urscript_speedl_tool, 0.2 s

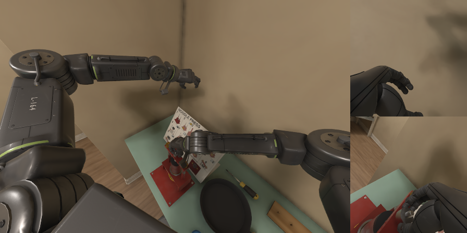R 6 511 270, 1 100 -1, -72 1 70, 21, tips 11 23 104, 20 56 105, 5 56 105, -8 34 49, -18 33 44. L 73 293 507, 27 79 55, -96 28 8, 41, tips 12 -13 105, 20 -66 106, 5 -66 105, -8 -34 55, -18 -33 50. Base. Camera 800, 0 70 71, 100 0 0

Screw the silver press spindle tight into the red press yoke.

speedl(in_tool([0.001, -0.003, -0.002, 0.00, 0.01, 1.41]), a=5) # right
rq_move(236) # right
set_thumb([0.000, 0.000, 0.000]) # right
set_index([0.000, 0.000, 0.000]) # right
set_middle([0.000, 0.000, 0.000]) # right
set_ring([0.000, 0.000, 0.000]) # right
set_little([0.000, 0.000, 0.000]) # right
speedl(in_tool([0.002, -0.003, -0.003, 0.00, 0.00, 0.00]), a=5) # left
rq_move(127) # left
set_thumb([0.000, 0.000, 0.000]) # left
set_index([0.000, 0.000, 0.000]) # left
set_middle([0.000, 0.000, 0.000]) # left
set_ring([0.000, 0.000, 0.000]) # left
set_little([0.000, 0.000, 0.000]) # left
set_base([0.000, 0.000, 0.00])
